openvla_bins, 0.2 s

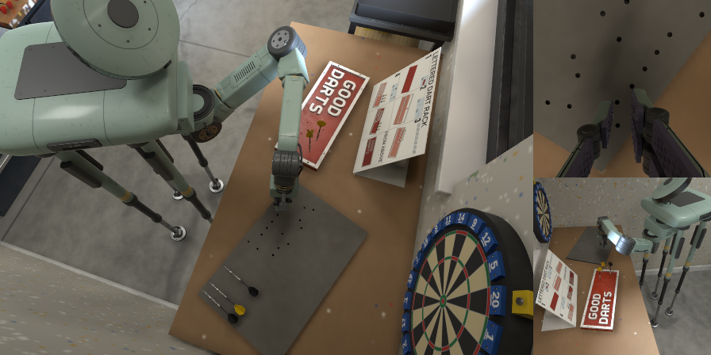R 53 87 1037, 1 50 87, -100 -5 4, 18. Base. Camera 1096, -3 -37 -93

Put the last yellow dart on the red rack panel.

118 158 122 146 111 89 38 128 128 128
